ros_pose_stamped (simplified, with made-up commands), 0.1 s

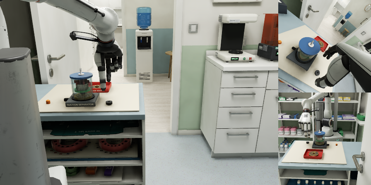R 468 -303 114, 0 1 -100, 96 -26 -1, 104, tips 21 4 177, 34 129 178, 9 129 178, -14 57 94, -31 55 84. Base. Camera -517 -143 397, 90 -29 -32, -31 -95 -1
pose: {position: {x: 0.4681, y: -0.3030, z: 0.1135}, orientation: {x: -0.795, y: -0.607, z: -0.002, w: 0.006}}
gripper: {position: 0.1039}
thumb: {thumb_x: 0.0215, thumb_y: 0.0038, thumb_z: 0.1767}
index: {index_x: 0.0338, index_y: 0.1288, index_z: 0.1782}
middle: {middle_x: 0.0091, middle_y: 0.1292, middle_z: 0.1780}
ring: {ring_x: -0.0139, ring_y: 0.0572, ring_z: 0.0937}
little: {little_x: -0.0306, little_y: 0.0553, little_z: 0.0843}
base: {forward: 0.0000, left: 0.0000, turn_left: 0.000}

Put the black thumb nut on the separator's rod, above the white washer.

pose: {position: {x: 0.4613, y: -0.3129, z: 0.0814}, orientation: {x: -0.796, y: -0.606, z: 0.000, w: 0.004}}
gripper: {position: 0.1041}
thumb: {thumb_x: 0.0216, thumb_y: 0.0035, thumb_z: 0.1767}
index: {index_x: 0.0338, index_y: 0.1289, index_z: 0.1782}
middle: {middle_x: 0.0091, middle_y: 0.1294, middle_z: 0.1780}
little: {little_x: -0.0304, little_y: 0.0552, little_z: 0.0842}
base: {forward: 0.0000, left: -0.0001, turn_left: 0.000}
